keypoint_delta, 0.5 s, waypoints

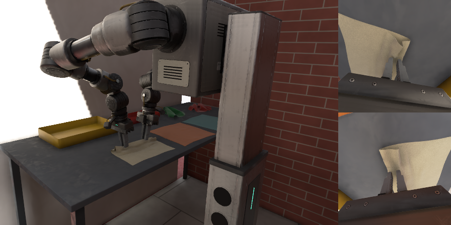R -103 417 1110, -11 98 -14, 77 0 -64, 12. L -187 417 1011, 11 98 14, -77 0 64, 12. Base. Camera 448, 1 25 97, 100 -4 0

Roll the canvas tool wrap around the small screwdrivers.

R487502511500499500500499500 L488501511499500499499500499 B500500500
